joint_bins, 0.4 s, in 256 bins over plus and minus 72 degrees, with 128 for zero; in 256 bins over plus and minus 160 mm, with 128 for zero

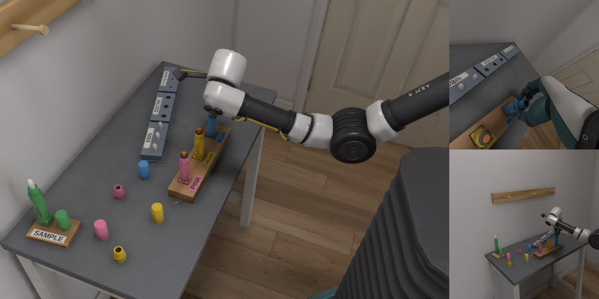R joints 37 3 73 -33 -98 71, 555 -359 124, 1 1 -100, 17 -98 -1, 19, tips 15 29 124, 24 64 125, 6 62 125, -10 42 56, -22 42 51. Torso joints 343. Base. Camera 474 494 833, 4 -71 -71, -99 -10 5

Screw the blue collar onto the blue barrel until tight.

154 128 82 134 107 193 12 128 128 128 128 128 128 128 128 128 128 128 128 128 128 128 128 128 128 128
